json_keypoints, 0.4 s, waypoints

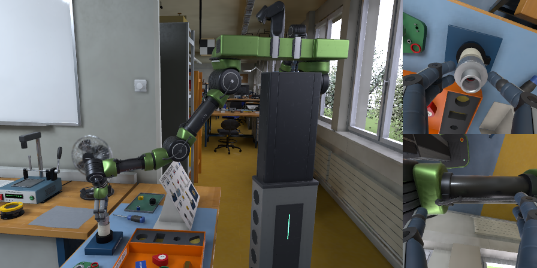R 236 -244 1625, 0 0 -100, 100 0 0, 126, tips 0 -75 145, 12 74 147, -12 74 147. L 18 776 990, -1 0 -100, 100 -9 -1, 47, tips 0 35 145, 12 -30 147, -12 -30 146. Base. Camera -1137 555 1558, 97 -18 -18, -18 -98 1
{"right": {"points": [235.8, -243.7, 1745.5, 162.6, -244.0, 1625.6, 308.7, -244.0, 1625.3], "thumb": [0.0, -75.2, 145.5], "index": [11.5, 73.7, 146.7], "middle": [-11.5, 73.7, 146.7]}, "left": {"points": [19.1, 775.5, 1110.2, 51.3, 772.6, 989.8, -15.8, 778.6, 990.6], "thumb": [0.0, 34.7, 144.6], "index": [11.5, -29.6, 146.5], "middle": [-11.5, -30.1, 146.1]}, "base": [0.0, 0.0, 0.000]}

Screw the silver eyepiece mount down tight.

{"right": {"points": [235.9, -244.1, 1745.4, 162.7, -244.4, 1625.5, 308.8, -244.4, 1625.3], "thumb": [0.0, -74.5, 145.7]}, "left": {"points": [18.4, 775.3, 1111.4, 42.4, 793.1, 991.3, -5.7, 756.6, 991.5], "thumb": [0.0, 31.2, 145.6], "index": [11.5, -26.8, 146.5], "middle": [-11.5, -26.5, 146.1]}, "base": [0.0, 0.1, 0.000]}
